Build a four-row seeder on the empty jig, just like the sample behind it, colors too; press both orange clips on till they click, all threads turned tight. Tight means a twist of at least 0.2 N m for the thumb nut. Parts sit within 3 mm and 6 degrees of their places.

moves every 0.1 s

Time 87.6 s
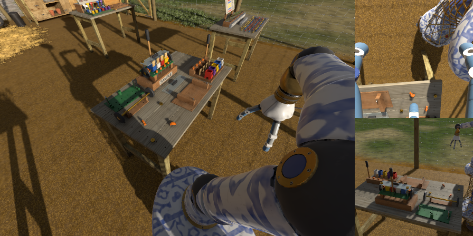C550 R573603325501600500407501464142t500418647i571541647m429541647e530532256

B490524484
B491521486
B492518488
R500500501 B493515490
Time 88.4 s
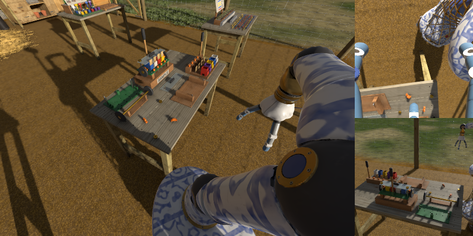C550 R574603325501600500407501464142t500418647i571541647m429541647e530532256

B501504498
B503508495
B506514491
B508519488
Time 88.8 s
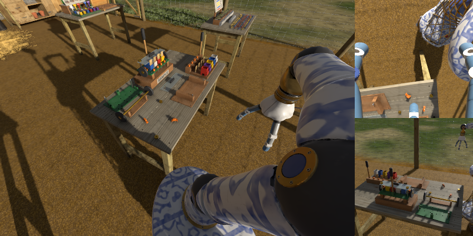C550 R573603325501600500407501464142t500418647i571541647m429541647e530532256

B510525484
B512530481
B514535478
B516539476
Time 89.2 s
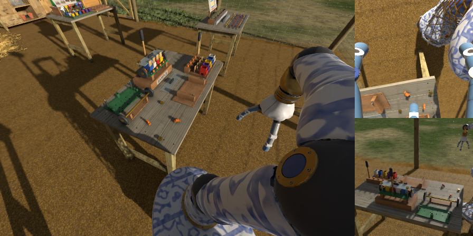C550 R574603325501600500407501464142t500418647i571541647m429541647e530532256

B518544472
B520548469
B521552467
B523556465
